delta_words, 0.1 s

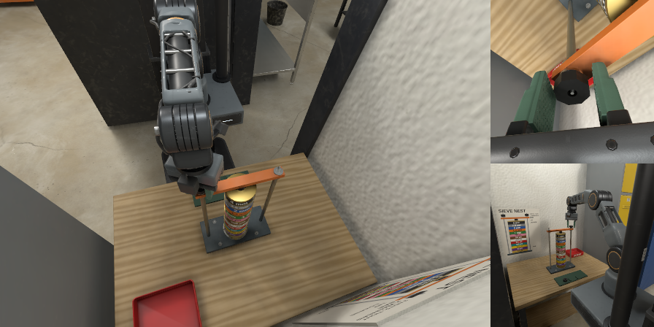R -65 449 244, 2 100 1, 97 -2 -24, 39. Base. Camera 807, 6 82 57, 100 -8 0

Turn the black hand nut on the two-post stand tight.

R right 0 tipaway 0 close 39 B500500500
